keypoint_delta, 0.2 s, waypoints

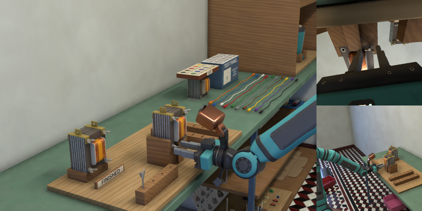R 56 566 1291, -85 0 52, -52 14 -85, 34. Base. Camera 653, -1 31 95, 100 3 0

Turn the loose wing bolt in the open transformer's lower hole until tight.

R499499501491469485509533512 B500500500
